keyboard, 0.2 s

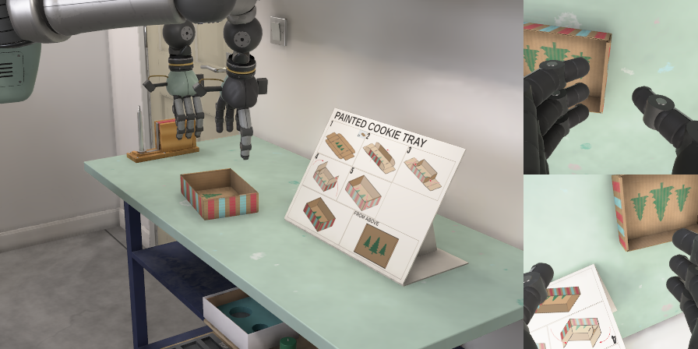R -53 426 1492, -7 97 21, -30 -22 93, 101, tips 0 -60 145, 23 58 146, 0 58 147, -23 58 147. L -188 469 1717, 3 100 -5, -40 5 91, 37, tips 0 28 144, 23 -26 146, 0 -26 146, -23 -26 146. Base. Camera 628, 0 32 95, 100 0 0

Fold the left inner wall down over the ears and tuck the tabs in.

L> a5 r15 w1 z13 thumb 0 7 0 index 0 -6 0 middle 0 -6 0 ring 0 -6 0
